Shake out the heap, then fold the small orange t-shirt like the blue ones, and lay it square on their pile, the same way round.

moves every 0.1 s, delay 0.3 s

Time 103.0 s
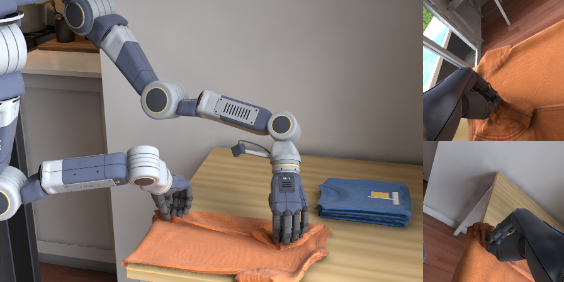C521 R473671577505598517532482593000t515541624i521553626m504552625r487551622l472552609e390640542 L535670546500600500501500600000t513455623i521450625m504446625r487449622l471447610e471611607

R499498499t500496500i500503499m500504500l501505500 L499497500m500498500r500494500l501496499
R499497500t500498500i500501500m500502501r500505500l500505500 L499496500t500501500r500496500
R499494501499501500500t500498500i500502500m500503500r500504500l500505500 L498493501498499500500t500502500i500497500m500498500r500496500l500496500
R499492501498501500500 L497489502496498500500
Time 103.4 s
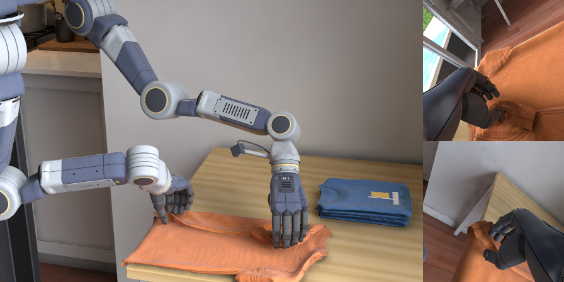C521 R473670576505598517532482593025t515527624i521567625m504566625r487565621l472566609e390640542 L534670545500600500501500600024t515473624i521435626m504433625r488435621l472432610e471611607

R499489502497501501500 L495483503495498499500
R499487502 L493477503496498499500
R498485502498501501500 L492473503496498500500
R498484501498501501500 L492472503495498501500
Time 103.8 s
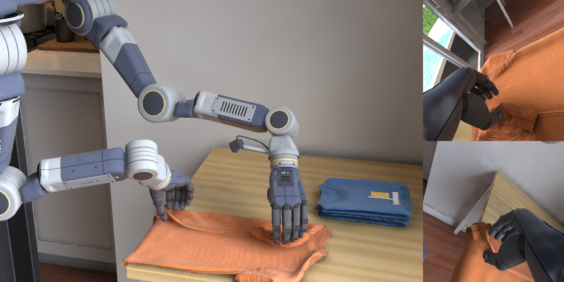C521 R473668576505599515534484593029t515525624i521569625m504569625r487569621l472571609e391640542 L534666546500600496499504600029t515475624i521431626m504431625r487430621l472428609e469613607

R498484501498501501500 L492473504495498500500
R499486502498501500500 L493474504496497500500
R499488502498500500500 L494478503496497500500
R499490501498500501500 L495483502496498500500
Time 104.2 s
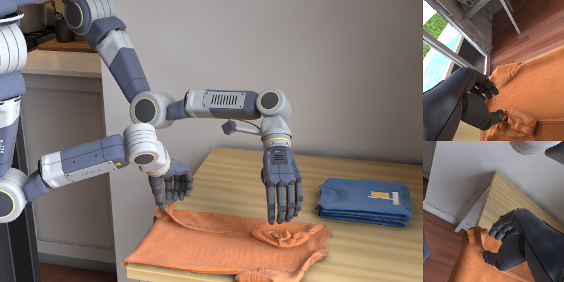C521 R472661576504599512535488593030t515525624i521569625m504570625r487569621l472571609e393640540 L531654546501599489496511599029t515475624i521431626m504431625r487430621l472428609e464618608

R499495501 L497491501
hold
hold
L499499501
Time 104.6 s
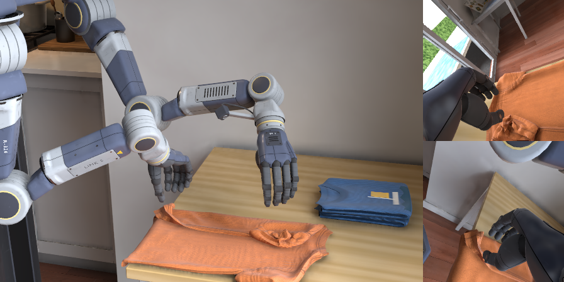C521 R472656577503600509536491593030t515525624i521569625m504570625r487569621l472571609e396640538 L528646547502599483492517598029t515475624i521431626m504431625r487430621l472428609e461620609

hold
R499500502499501500500t500505500i500497500m500497500r500496500l500496500 L500500502t500496500i500505500m500504500r500504500l500504500
R503501508498502500500t500506500i500496500m500496500r500495500l500495500 L501505506503504500500t500495500i500506500m500505500l500505500
R506503516498503501500i500496500m500496500l500495500 L502511512507507500500t500495500i500506500m500505500r500504500l500505500
R510506522498503501500t500504500i500496500m500496500r500496500l500496500 L504516518508508499500t500496500i500504500m500505500r500504500l500505500
R512507526498503501500i500496500m500496500 L505520521508508499500t500498500m500501500r500504500
